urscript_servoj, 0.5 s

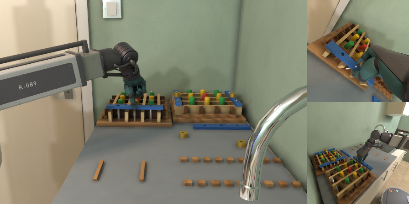R joints -19 99 44 24 -71 -60, 586 268 1007, 16 -8 -98, 28 96 -3, 3, tips 15 31 122, 15 66 123, 7 33 73, -8 30 66, -17 31 58. Torso joints 629. Base. Camera 367 -769 1338, 26 92 -29, 96 -27 1
servoj([-0.3384, 1.7266, 0.044, 0.4202, -1.2473, -1.0424])
rq_move(246)
set_thumb([0.015, 0.031, 0.122])
set_index([0.015, 0.066, 0.123])
set_middle([0.007, 0.033, 0.073])
set_ring([-0.008, 0.030, 0.066])
set_little([-0.017, 0.031, 0.058])
set_torso([0.629])
set_base([0.000, 0.000, 0.0000])

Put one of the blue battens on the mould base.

servoj([-0.3397, 1.7051, 0.043, 0.4223, -1.2276, -1.0500])
rq_move(255)
set_thumb([0.016, 0.042, 0.119])
set_index([0.016, 0.056, 0.121])
set_ring([-0.008, 0.030, 0.064])
set_little([-0.016, 0.031, 0.060])
set_base([0.000, 0.000, -0.0001])
